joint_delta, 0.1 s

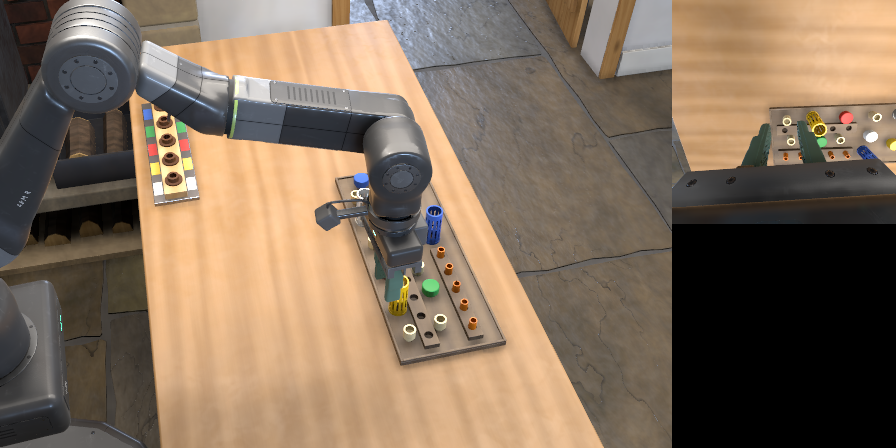R joints 11 45 57 0 78 -11, 648 -182 159, 0 0 -100, 0 100 0, 32. Torso joints 448. Base. Camera 359 -895 1040, 20 68 -71, 96 -28 0

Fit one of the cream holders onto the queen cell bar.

R496553454500490504500 B500500500
